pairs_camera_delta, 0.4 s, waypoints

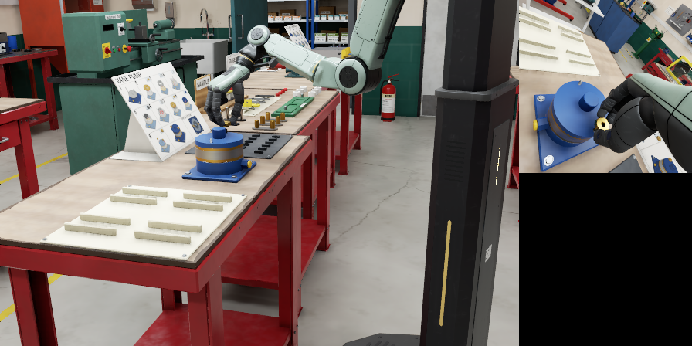R -99 -158 1671, -3 96 28, -88 11 -45, 21, tips 20 35 149, 31 75 150, 8 76 150, -13 51 68. Base. Camera 490, -2 -95 -30

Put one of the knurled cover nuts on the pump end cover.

position x=+0 y=+3 z=+1 rotation rx=-0.1 ry=+0.0 rz=+0.0 grip=-15 thumb thumb_x=+2 thumb_y=+20 thumb_z=-6 index index_x=-1 index_y=-10 index_z=-3 middle middle_x=+0 middle_y=-10 middle_z=-4 ring ring_x=+0 ring_y=-1 ring_z=+0
